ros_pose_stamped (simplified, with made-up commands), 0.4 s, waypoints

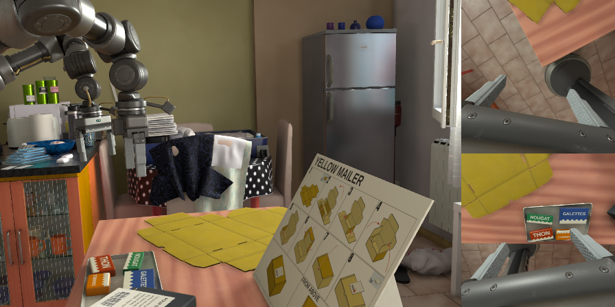R 463 -365 238, 0 0 -100, 0 -100 0, 110. L 440 95 212, 6 -5 -100, -82 -57 -2, 110. Base. Camera 255 -1418 420, 39 91 -15, 92 -40 -4
right_pose: {position: {x: 0.4635, y: -0.3648, z: 0.2380}, orientation: {x: 1.000, y: 0.000, z: -0.001, w: 0.000}}
right_gripper: {position: 0.1100}
left_pose: {position: {x: 0.4400, y: 0.0952, z: 0.2117}, orientation: {x: 0.886, y: -0.462, z: 0.039, w: 0.009}}
left_gripper: {position: 0.1100}
base: {forward: 0.0000, left: 0.0000, turn_left: 0.000}

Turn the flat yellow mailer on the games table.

right_pose: {position: {x: 0.4634, y: -0.3651, z: 0.2379}, orientation: {x: 1.000, y: 0.000, z: -0.001, w: 0.000}}
left_pose: {position: {x: 0.4396, y: 0.0990, z: 0.2105}, orientation: {x: 0.934, y: -0.355, z: 0.038, w: 0.012}}
